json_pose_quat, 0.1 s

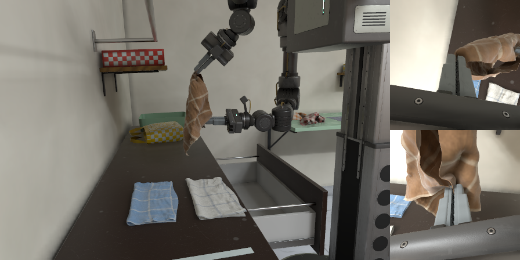R 469 -109 982, 100 -7 5, -8 -93 35, 2. L 506 -66 1177, 66 -36 -66, -71 0 -71, 2. Base. Camera 641 912 1162, -11 -97 -20, -99 12 -4
{"right": {"position": [0.469, -0.109, 0.982], "rotation": [0.151, 0.684, 0.099, 0.707], "gripper": 0.002}, "left": {"position": [0.506, -0.066, 1.177], "rotation": [0.146, -0.593, 0.692, -0.385], "gripper": 0.002}, "base": [0.000, 0.000, 0.000]}

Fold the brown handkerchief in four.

{"right": {"position": [0.465, -0.128, 0.987], "rotation": [0.162, 0.687, 0.173, 0.687], "gripper": 0.003}, "left": {"position": [0.501, -0.060, 1.170], "rotation": [0.139, -0.593, 0.693, -0.386], "gripper": 0.003}}
